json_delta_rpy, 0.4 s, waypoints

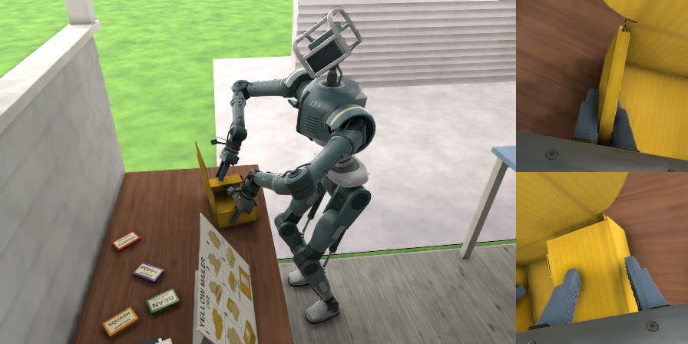R 478 -101 872, 51 27 -81, 0 -95 -32, 50. L 482 126 811, 51 1 -86, 1 -100 0, 9. Base. Camera 741 1298 1839, -25 -79 -56, -95 30 0

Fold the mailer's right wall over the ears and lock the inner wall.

{"right": {"rotation": {"roll": 0.0, "pitch": 0.1, "yaw": -0.3}}, "left": {"position": {"x": 4.4, "y": 0.7, "z": -6.0}, "rotation": {"roll": 7.9, "pitch": 0.0, "yaw": 0.1}, "grip": 0.09}, "base": {"forward": 0.0, "left": 0.1, "turn_left": 0.0}}
